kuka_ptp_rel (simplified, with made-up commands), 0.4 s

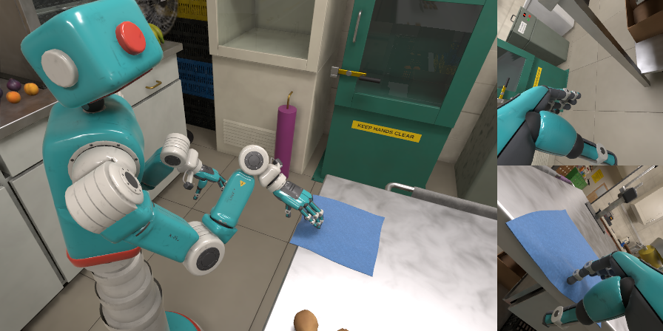R joints 36 0 -19 113 -41 -109 42, 398 -157 869, 19 -20 -96, 64 -72 27, 45, tips 13 -4 82, 14 35 82, 3 66 83, -8 68 80, -19 69 68. L joints 6 7 -36 144 -16 -111 28, 252 54 796, -6 0 -100, -100 0 6, 63, tips 10 8 81, 14 -69 82, 3 -70 83, -8 -70 80, -19 -69 68. Torso joints 274. Camera 120 -546 1351, 29 74 -60, 94 -35 2

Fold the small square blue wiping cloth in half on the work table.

R: PTP_REL {A1 -6.15, A2 4.46, A3 -8.65, A4 1.03, A5 -10.24, A6 9.35, A7 7.92}
R: GRIP(45.0)
